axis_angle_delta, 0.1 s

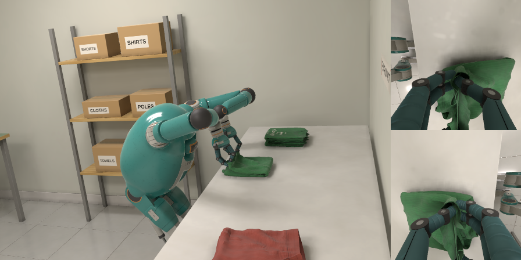R 377 -86 69, 27 0 -96, -96 -1 -27, 0, tips 0 -7 143, 12 7 145, -12 7 145. L 373 60 68, 27 -1 -96, 96 0 27, 0, tips 0 6 142, 12 -8 144, -12 -8 144. Base. Camera 962 -1961 809, -35 90 -27, 94 34 -11

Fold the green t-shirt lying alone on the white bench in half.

right position: -0.2 0.0 -0.5; rotation: 0.69 -0.71 -0.12 0.4; thumb: 0.0 1.9 -1.1; index: 0.0 -1.6 -0.8; middle: 0.0 -1.6 -0.8
left position: -0.3 0.0 -0.4; rotation: 0.43 0.51 0.74 0.2; gripper: 0.0; thumb: 0.0 -1.8 -1.0; index: 0.0 1.6 -0.8; middle: 0.0 1.5 -0.7
